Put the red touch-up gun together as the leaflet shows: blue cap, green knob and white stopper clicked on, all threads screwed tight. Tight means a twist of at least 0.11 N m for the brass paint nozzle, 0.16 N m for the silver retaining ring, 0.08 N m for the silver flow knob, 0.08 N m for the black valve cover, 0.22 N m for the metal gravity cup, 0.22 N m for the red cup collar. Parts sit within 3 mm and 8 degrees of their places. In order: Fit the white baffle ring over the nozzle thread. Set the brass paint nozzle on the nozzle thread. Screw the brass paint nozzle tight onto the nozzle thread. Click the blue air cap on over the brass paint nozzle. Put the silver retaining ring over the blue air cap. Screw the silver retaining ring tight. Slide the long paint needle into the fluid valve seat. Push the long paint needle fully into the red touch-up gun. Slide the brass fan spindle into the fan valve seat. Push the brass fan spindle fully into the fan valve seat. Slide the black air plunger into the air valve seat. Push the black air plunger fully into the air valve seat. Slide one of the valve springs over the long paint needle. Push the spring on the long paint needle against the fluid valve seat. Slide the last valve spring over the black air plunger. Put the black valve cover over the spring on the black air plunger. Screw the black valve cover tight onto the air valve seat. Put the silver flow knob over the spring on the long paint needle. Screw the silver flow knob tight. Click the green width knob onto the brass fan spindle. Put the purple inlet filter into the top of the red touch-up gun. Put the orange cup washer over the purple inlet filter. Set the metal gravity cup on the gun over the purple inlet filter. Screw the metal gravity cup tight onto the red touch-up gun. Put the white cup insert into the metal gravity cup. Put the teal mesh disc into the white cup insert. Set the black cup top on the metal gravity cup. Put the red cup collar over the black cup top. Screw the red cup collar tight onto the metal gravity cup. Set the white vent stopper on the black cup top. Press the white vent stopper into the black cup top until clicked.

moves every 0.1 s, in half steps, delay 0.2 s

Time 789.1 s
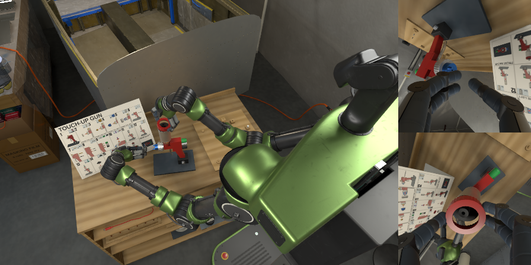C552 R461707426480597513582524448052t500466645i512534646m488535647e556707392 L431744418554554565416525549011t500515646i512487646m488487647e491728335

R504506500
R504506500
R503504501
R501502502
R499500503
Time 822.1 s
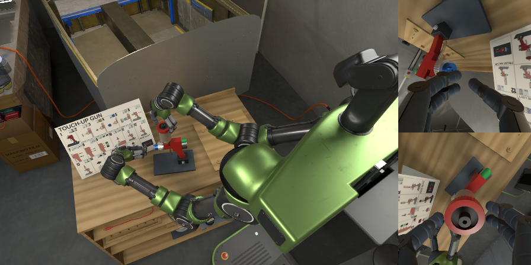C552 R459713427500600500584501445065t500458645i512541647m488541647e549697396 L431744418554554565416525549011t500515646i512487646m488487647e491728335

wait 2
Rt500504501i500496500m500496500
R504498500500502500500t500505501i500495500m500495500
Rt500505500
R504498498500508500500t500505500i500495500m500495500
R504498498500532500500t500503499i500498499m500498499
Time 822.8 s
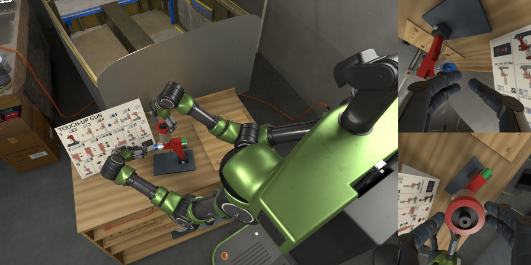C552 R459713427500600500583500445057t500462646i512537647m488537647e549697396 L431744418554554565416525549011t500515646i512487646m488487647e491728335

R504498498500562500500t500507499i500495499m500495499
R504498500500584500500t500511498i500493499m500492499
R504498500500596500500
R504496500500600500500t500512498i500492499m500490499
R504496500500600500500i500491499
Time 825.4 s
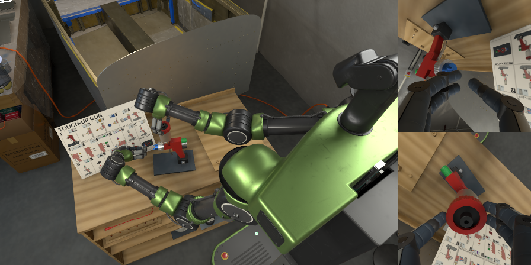C552 R460713427499600500466500406055t500465645i512537647m488538647e538678393 L431744418554554565416525549011t500515646i512487646m488487647e492728335

R504498498502374499500t500495500m500503500
R504498498503374501500i500502500m500501500
R504498498501374502500
R504498498501382502500
R504498498501416502500
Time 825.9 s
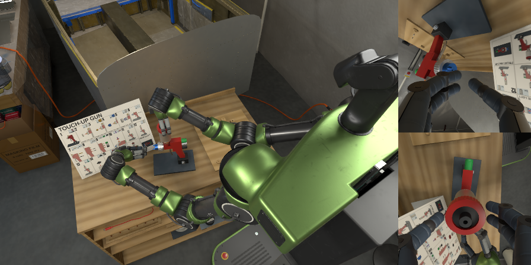C552 R460713427500600500550500414065t500459645i512541647m488542647e546694393 L431744418554554565416525549011t500515646i512487646m488487647e491728335

R503498501501454502500
hold
hold
R504498498
hold
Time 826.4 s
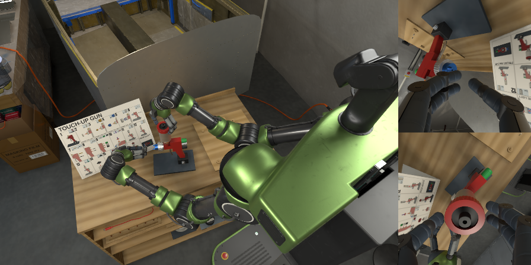C552 R459713427499600500584501446065t500459645i512541647m488542647e549697396 L431744418554554565416525549011t500515646i512487646m488487647e491728335

Rt500505501i500495500m500495500
R504498500500502500500
R504498500500504500500t500505500m500495500
Rt500504500i500495500m500495500
R504498498500520500500t500503499i500498499m500498499
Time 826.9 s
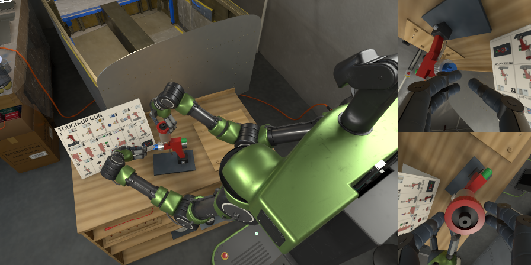C552 R459713427499600500583501445057t500462646i512537647m488537647e549697396 L431744418554554565416525549011t500515646i512487646m488487647e491728335

R504498498500546500500t500506499i500496499m500496499
R504498500500574500500t500510498i500494499m500494499
R504498500500590500500t500511498i500493499m500493499
R504496500500598500500t500512498i500491499m500491499
R504496500500600500500
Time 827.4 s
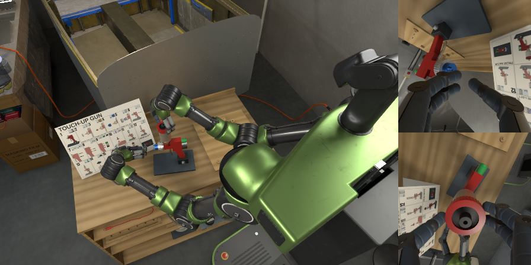C552 R459713427500600500560500420053t500465645i512535646m488536646e546694394 L431744418554554565416525549011t500515646i512487646m488487647e491728335

R504496500500600500500
R504496500500600500500
R504496500500600500500i500490499
R504496500500600500500
R505496502503584501500
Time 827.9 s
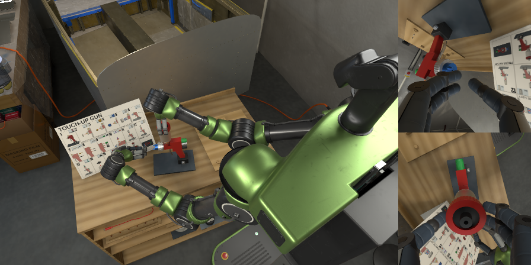C552 R460713427500600499492499400053t500466645i512535647m488536647e540683392 L431744418554554565416525549011t500515646i512487646m488487647e491728335

R505496502503552501500
hold
R503496503500506500500
hold
hold
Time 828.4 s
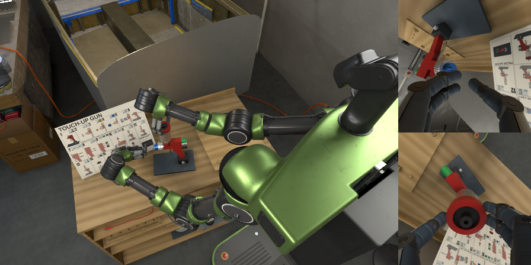C552 R460713427500600501456500410053t500466645i512536647m488536647e536673393 L431744418554554565416525549011t500515646i512487646m488487647e491728335

hold
hold
R504498500500500500500
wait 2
R504498500
R506498499500500500500
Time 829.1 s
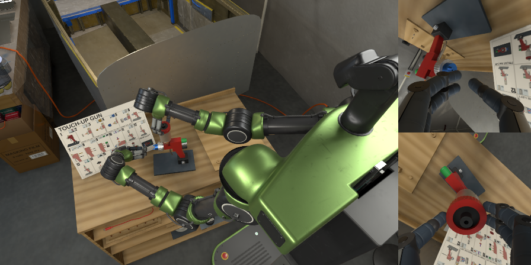C552 R460713427500600500455500411053t500466645i512536647m488536647e536672393 L431744418554554565416525549011t500515646i512487646m488487647e491728335

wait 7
R504498500501498502500t500509498i500490498
R503496501501490502500t500504499i500496499m500496499
R501496502501458502500t500499500i500501500m500501500
R501496502501420502500t500498500i500502500m500502500
R502498499500392500500t500497500i500503500m500503500
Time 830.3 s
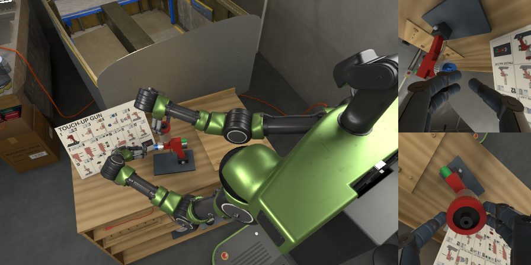C552 R460713427500600500458500409054t500465645i512536647m488537647e536675393 L431744418554554565416525549011t500515646i512487646m488487647e492728335

R504498498502378499500t500496500i500503500m500504500
R505498498503376501500t500494500i500503500m500505500
R505498498503374501500m500502500
R505498498501374502500
R504498498501382502500m500499500
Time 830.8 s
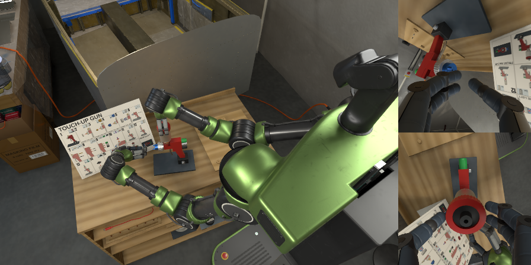C552 R459713427500600500534500406063t500460645i512540647m488541647e545692393 L431744418554554565416525549011t500515646i512487646m488487647e491728335

R502498499501416502500
R503498501501454502500
hold
hold
hold
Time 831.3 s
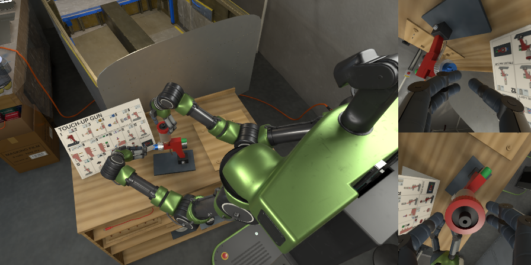C552 R459713427499600500584501445065t500458645i512541647m488541647e549697396 L431744418554554565416525549011t500515646i512487646m488487647e491728335

hold
R504498500500502500500t500505501i500495500m500495500
hold
R504498498500504500500t500505500i500495500m500495500
R504498498500508500500t500501500i500499500m500499500
R504498498500532500500t500505499i500497499m500497499
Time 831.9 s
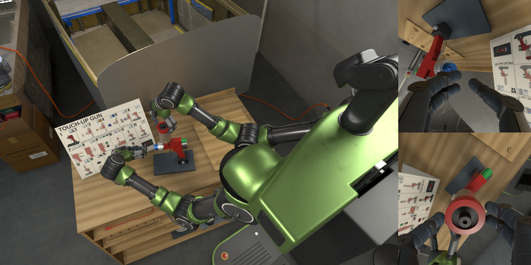C552 R459713427499600500584501445058t500462646i512537647m488537647e549697396 L431744418554554565416525549011t500515646i512487646m488487647e491728335

R504498500500560500500t500509498i500494499m500493499
R504498500500584500500t500512498i500491499m500491499
R504498500500596500500
R504496500500600500500t500511498i500491499m500490499
R504496500500600500500t500511498
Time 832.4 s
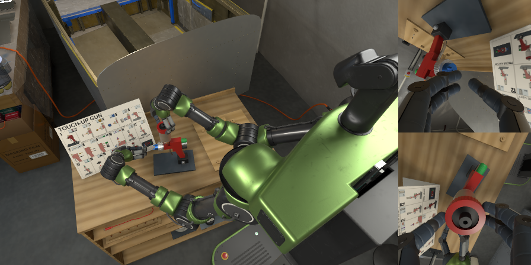C552 R459713427500600500560500420052t500465645i512534646m488535646e546693393 L431744418554554565416525549011t500515646i512487646m488487647e491728335

R504496500500600500500
R504496500500600500500
R504496500502600499500
R505496502502596499500
R505496502503568501500
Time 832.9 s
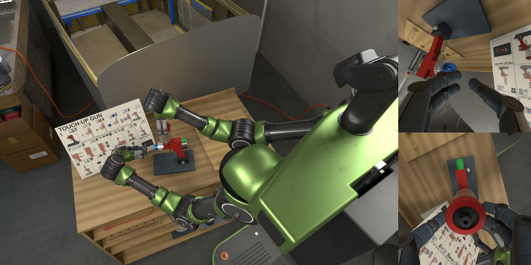C552 R460713427500600499492499400052t500466645i512534647m488535647e539681392 L431744418554554565416525549011t500515646i512487646m488487647e491728335

R505496502501538502500
hold
hold
R503496503
hold
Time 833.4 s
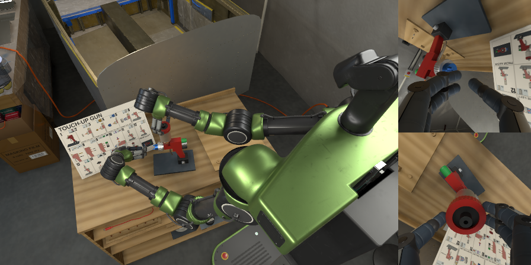C552 R460713427499600500456500410052t500466645i512535647m488536647e536673393 L431744418554554565416525549011t500515646i512487646m488487647e491728335

hold
hold
R504498500500500500500
hold
hold
hold
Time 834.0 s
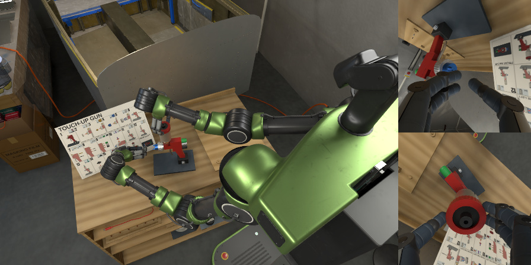C552 R460713427500600500455500411052t500466645i512535647m488536647e536673393 L431744418554554565416525549011t500515646i512487646m488487647e491728335

Rt500509498
R505498502500496500500t500504499i500496499m500495499
R503496503500488500500t500499500i500501500m500501500
R503496503500456500500t500498500i500502500m500502500
R503498501501420502500t500497500i500502500m500503500
R504498498501392502500t500496500i500503500m500503500
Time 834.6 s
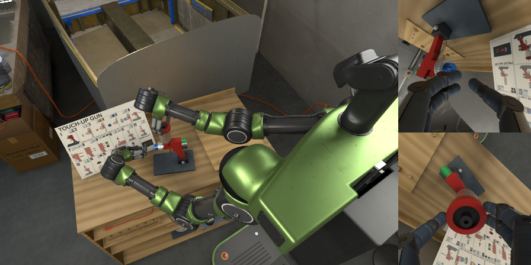C552 R460713427500600500461500408055t500465645i512537647m488537647e536674393 L431744418554554565416525549011t500515646i512487646m488487647e491728335

R505498498501378502500t500495500i500504500m500504500
R505498498502374499500t500495500i500503500m500502500
R504498498503374501500
R504498498503374501500
R504498498501382502500
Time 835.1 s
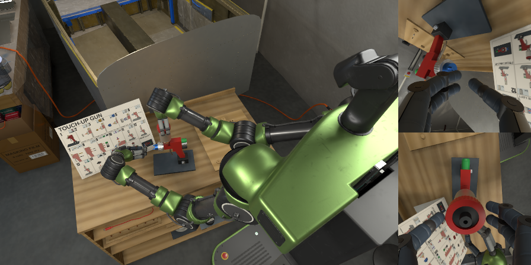C552 R460713427500600500542500409065t500459645i512541647m488541647e545692393 L431744418554554565416525549011t500515646i512487646m488487647e492728335

R504498498501416502500i500499500
R504498500501454502500
hold
hold
hold
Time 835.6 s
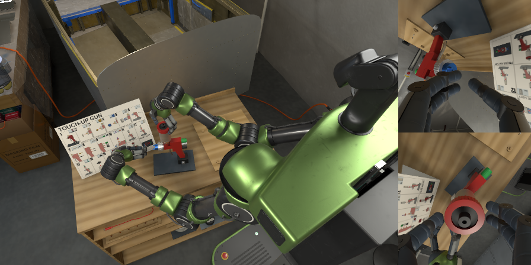C552 R460713427499600501584501446065t500458645i512541647m488541647e549697396 L431744418554554565416525549011t500515646i512487646m488487647e491728335

hold
R504498500500502500500t500505501i500495500m500495500
hold
R504498498500504500500i500495500m500495500
R504498498500508500500t500501500i500499500m500499500
R504498498500534500500t500504499i500498499m500498499
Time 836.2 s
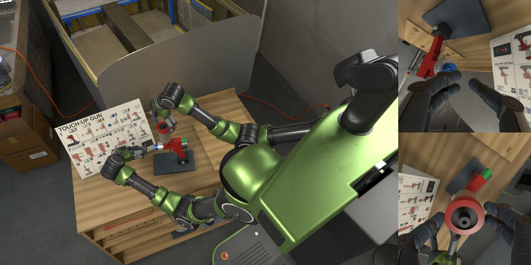C552 R460713427499600500583501445057t500462646i512536647m488537647e549697396 L431744418554554565416525549011t500515646i512487646m488487647e491728335

R504498500500560500500t500508498i500495499m500496499
R504498498500584500500t500511498i500492499m500493499
R502498499500594500500m500493499
R504496500500600500500t500511498i500492499m500490499
R503496501500600500500t500511498
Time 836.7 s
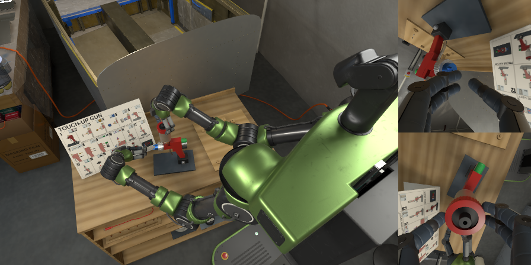C552 R460713427500600500554500416053t500465645i512534646m488535646e546694393 L431744418554554565416525549011t500515646i512487646m488487647e491728335

R503496501500600500500i500491499
R503496501500600500500
R503496503501602502500
R503496503503596501500
R503496503503568501500
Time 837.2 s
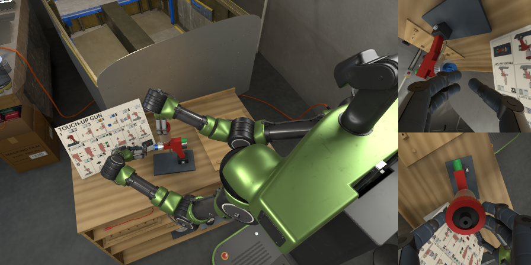C552 R460713427500600499485499401052t500465645i512534647m488536647e539681392 L431744418554554565416525549011t500515646i512487646m488487647e491728335

R503496503502536499500
hold
hold
hold
hold
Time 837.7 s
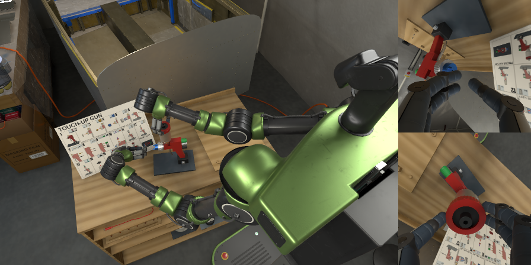C552 R460713427500600500456500410052t500466645i512535647m488536647e536673393 L431744418554554565416525549011t500515646i512487646m488487647e491728335

R504498500500500500500
hold
hold
R504498500
hold
R504498500500500500500
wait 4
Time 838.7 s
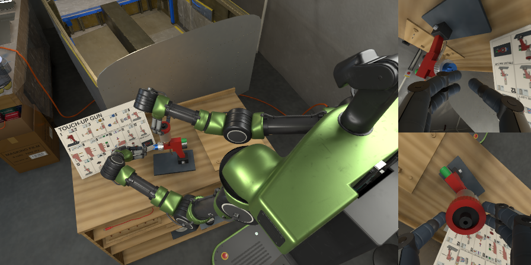C552 R460713427500600500455500411052t500466645i512534647m488536647e536672393 L431744418554554565416525549011t500515646i512487646m488487647e491728335

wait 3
R503498501501498502500t500507499i500493499m500492499
R503498503501490502500t500502500i500498500m500498500
R502498504501458502500t500499500i500501500m500501500
R502498504501420502500t500498500i500502500m500502500
R503498501500390500500t500497500i500503500m500503500
R504498498502378499500t500495500i500504500m500504500
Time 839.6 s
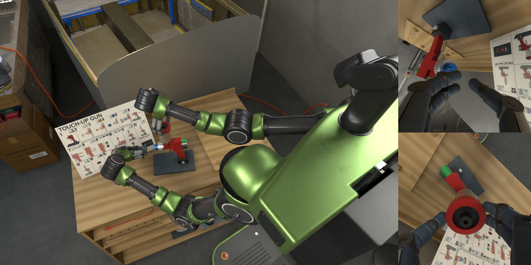C552 R460713427499600500466500406055t500464645i512536647m488537647e538678393 L431744418554554565416525549011t500515646i512487646m488487647e491728335

R505498498502374499500t500495500m500503500
R505498498503374501500
R504498498501374502500
R504498498501382502500
R502498499501416502500
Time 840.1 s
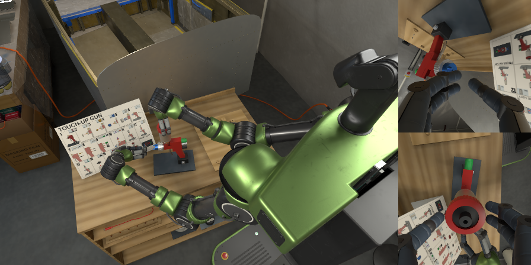C552 R460713427500600500550500414064t500459645i512540647m488540647e546694393 L431744418554554565416525549011t500515646i512487646m488487647e491728335

R503498501501454502500
R504498498
hold
hold
hold
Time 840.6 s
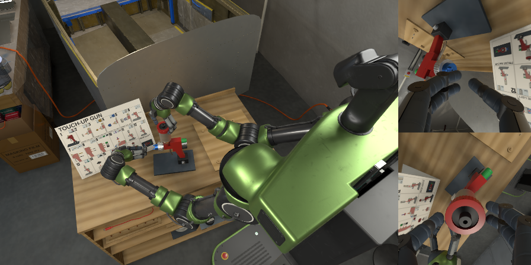C552 R459713427499600500584501446065t500459645i512541647m488541647e549697396 L431744418554554565416525549011t500515646i512487646m488487647e491728335

R504498500500502500500t500505501i500495500m500495500
hold
R504498500500504500500i500495500m500495500
R504498498500508500500t500501500i500499500m500499500
R504498498500534500500t500504499i500498499m500498499
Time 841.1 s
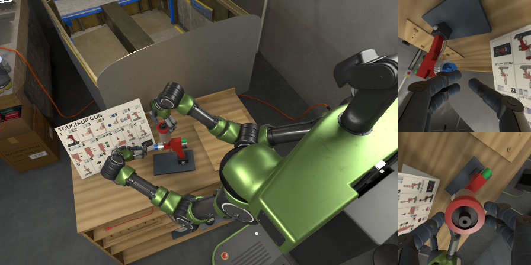C552 R459713427499600500583501445057t500463646i512537647m488536647e549697396 L431744418554554565416525549011t500515646i512487646m488487647e491728335

R504498500500560500500t500508498i500495499m500495499
R504498500500584500500t500511498i500492499m500492499
R504498500500594500500
R504496500500600500500t500512498i500491499m500491499
R504498500500600500500
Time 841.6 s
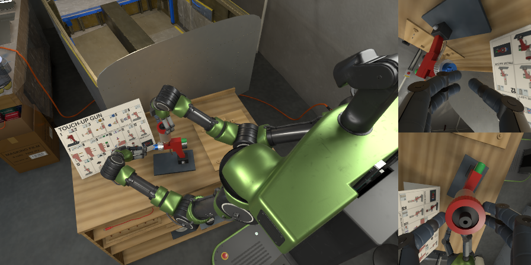C552 R459713427500600500554500416053t500465645i512535646m488535646e546693393 L431744418554554565416525549011t500515646i512487646m488487647e491728335

R504498500500600500500t500511498
R504496500501600502500
R505496502501600502500
R505496502502596499500
R505496502502568499500
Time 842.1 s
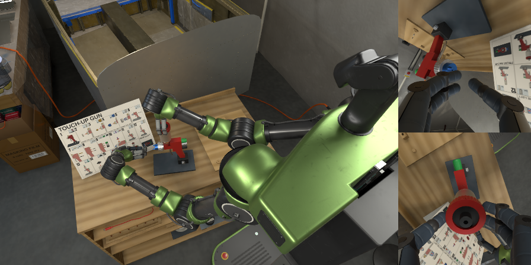C552 R460713427499600500485499401053t500465645i512535647m488535646e539681392 L431744418554554565416525549011t500515646i512487646m488487647e491728335

R503496503502538499500
hold
hold
hold
hold
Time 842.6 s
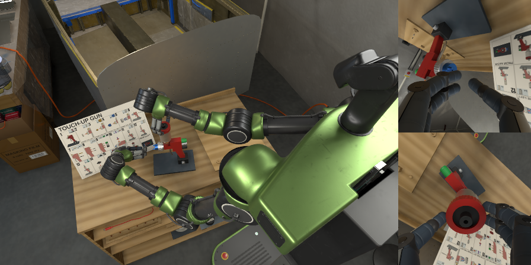C552 R460713427500600500455500410053t500465645i512536647m488536647e536672393 L431744418554554565416525549011t500515646i512487646m488487647e491728335

R504498500500500500500
hold
hold
R504498500
hold
R506498499500500500500
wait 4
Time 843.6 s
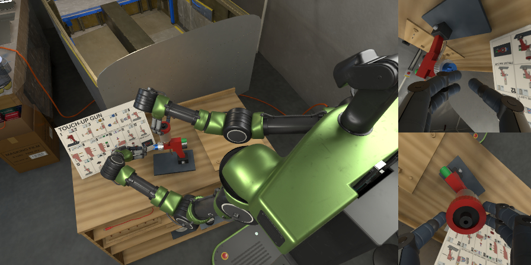C552 R460713427500600500455500411053t500466645i512536647m488536647e536672393 L431744418554554565416525549011t500515646i512487646m488487647e491728335

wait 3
R504498500501498502500t500507499i500493499m500493499
R503496503501490502500t500502500i500498500m500498500
R503498503501456502500t500499500i500501500m500501500
R503498501500420500500t500498500i500502500m500502500
R504498498500390500500t500496500i500503500m500503500
R504498498502380499500t500494500i500504500m500504500
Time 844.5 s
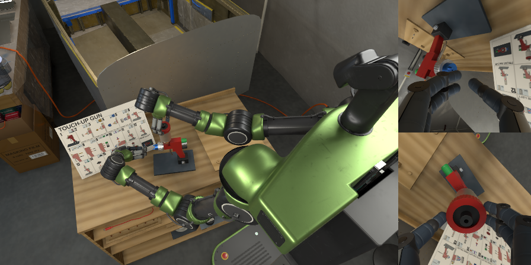C552 R459713427499600500473500404056t500464645i512538647m488537647e538678393 L431744418554554565416525549011t500515646i512487646m488487647e492728335

R504498498503376501500i500503500m500504500
R504498498503374501500m500502500
R504498498501374502500
R504498498501382502500
R504496498501416502500
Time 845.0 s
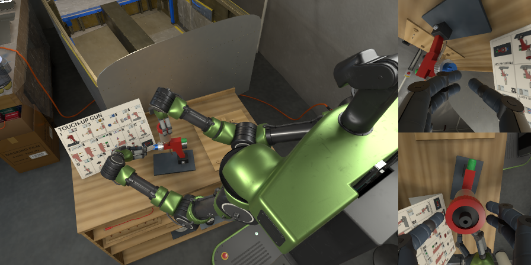C552 R459713427500600500558500419065t500459645i512541647m488541647e546694393 L431744418554554565416525549011t500515646i512487646m488487647e491728335

R504496500501454502500
hold
hold
hold
hold
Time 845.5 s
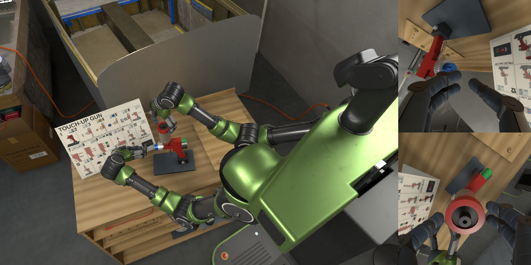C552 R459713427499600500584501446065t500459645i512541647m488541647e549697396 L431744418554554565416525549011t500515646i512487646m488487647e491728335

R504500500500502500500t500505500i500495500m500495500
hold
R504498498500504500500t500505500i500495500m500495500
R504498498500508500500t500504500i500495500m500495500
R504498498500532500500i500498500m500498500
R504498500500560500500t500507499i500496499m500495499
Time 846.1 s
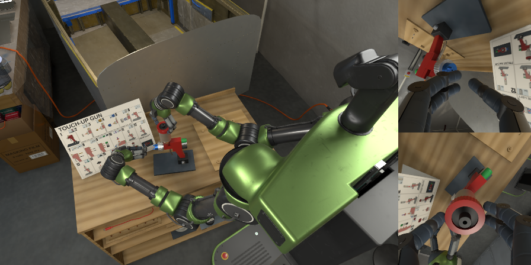C552 R459713427499600500583501444056t500463645i512536647m488536647e549697396 L431744418554554565416525549011t500515646i512487646m488487647e491728335

R504498500500584500500t500511498i500493498m500492498
R504498500500596500500i500493499m500492499
R504496500500600500500t500512498i500492499m500491499
R504496500500600500500
R504496500500600500500m500490499
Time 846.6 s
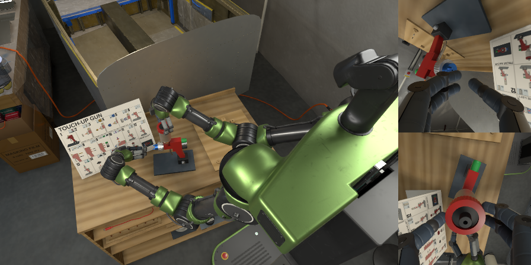C552 R460713427500600500541500409052t500465645i512534646m488535646e545692393 L431744418554554565416525549011t500515646i512487646m488487647e491728335

R504496500500600500500i500491499
R504496500500600500500
R505496502502596499500
R505496502502568499500
hold
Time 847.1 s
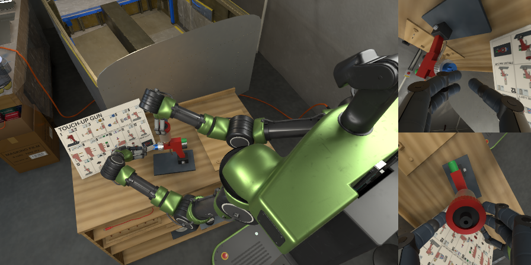C552 R460713427500600499471499404052t500466645i512535647m488536647e538677393 L431744418554554565416525549011t500515646i512487646m488487647e491728335

R503496503501512502500
hold
hold
hold
R504498500500500500500
